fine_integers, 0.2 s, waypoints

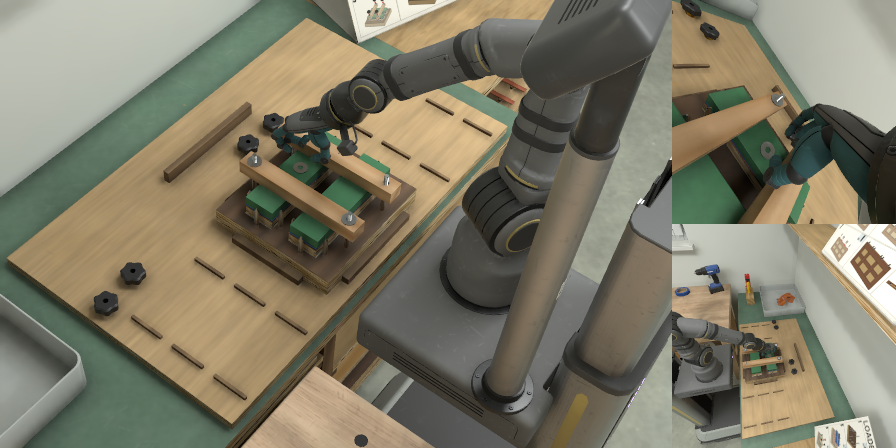R 411 21 121, 0 0 -100, 97 25 0, 21, tips 14 16 91, 14 62 91, 5 36 62. Base. Camera -240 928 1326, 34 -53 -78, -80 -59 6
41133,2144,12136,-19209,-24838,12,2072,1380,1603,9085,1384,6233,9123,528,3637,6208,0,0,0

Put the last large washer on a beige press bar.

42212,2178,12118,-19207,-24855,4,2111,1362,1600,9114,1383,6223,9118,524,3654,6132,-790,0,0
